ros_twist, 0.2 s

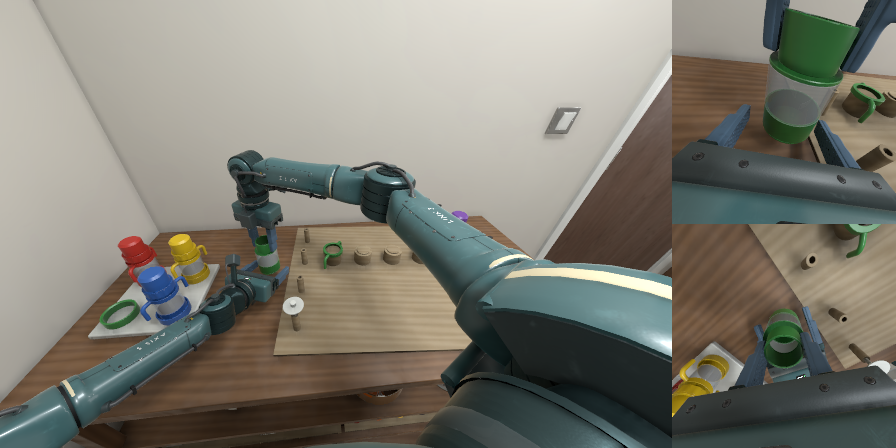R 593 -160 956, -1 0 -100, -84 -55 0, 45. L 596 -159 863, 63 -71 -31, -75 -66 -1, 88. Base. Head -35 34. Camera 102 -50 1331, 68 -47 -56, -57 -82 0

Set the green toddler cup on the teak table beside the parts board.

right_twist: {linear: {x: 0.012, y: 0.006, z: -0.097}, angular: {x: 0.00, y: 0.00, z: 0.00}}
right_gripper: {position: 0.035}
left_twist: {linear: {x: 0.000, y: 0.000, z: 0.000}, angular: {x: 0.00, y: 0.00, z: 0.00}}
left_gripper: {position: 0.088}
cmd_vel: {linear: {x: 0.000, y: 0.000}, angular: {z: 0.00}}
head: {pan: 0.00, tilt: 0.00}
